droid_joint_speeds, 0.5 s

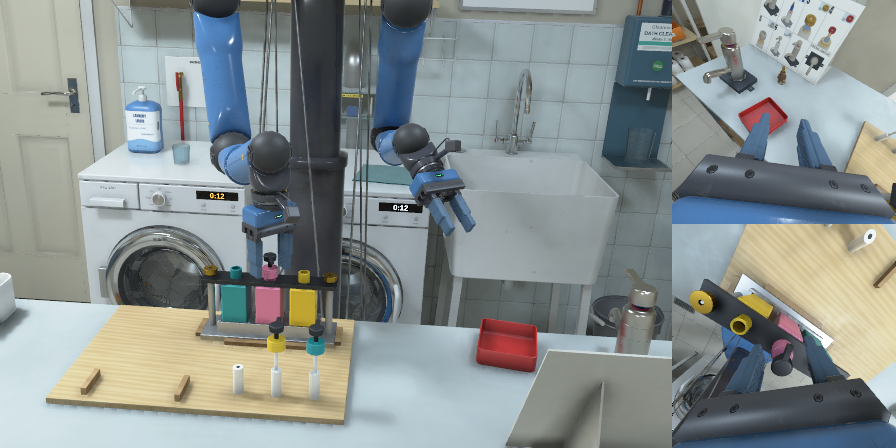R joints -25 19 92 0 -112 159, 501 -20 162, 0 0 -100, 72 -70 0, 56. L joints 8 -27 136 -24 -59 -153, 412 337 232, 69 44 -57, 53 -85 -1, 39. Torso joints 828. Base. Camera 1687 179 698, -93 -6 -35, -8 100 3

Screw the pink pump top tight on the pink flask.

[0.00, 0.01, -0.01, 0.00, 0.00, -1.99, 0.40, 0.00, 0.00, 0.00, 0.00, 0.00, 0.00, 0.58, 0.000, 0.000, 0.000, 0.000]
